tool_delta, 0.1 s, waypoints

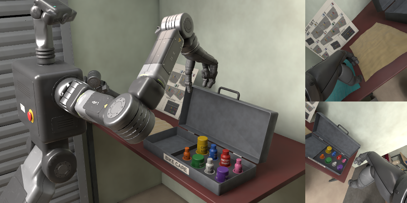R 140 317 1015, 0 100 0, 80 0 60, 59, tips 15 9 124, 24 80 125, 6 85 125, -9 41 66, -21 39 60. L -204 653 1648, 0 100 0, -88 0 -47, 39, tips 15 -19 124, 24 -73 125, 7 -73 125, -10 -40 66, -21 -39 60. Base. Camera 736, -1 34 94, 100 2 0

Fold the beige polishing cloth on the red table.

R501505532500500500482t500511500i500495500m501488500r499500501l500500500 L500500501500501500498t500501500i499500500m499500500r500500501l501500500 B500500500
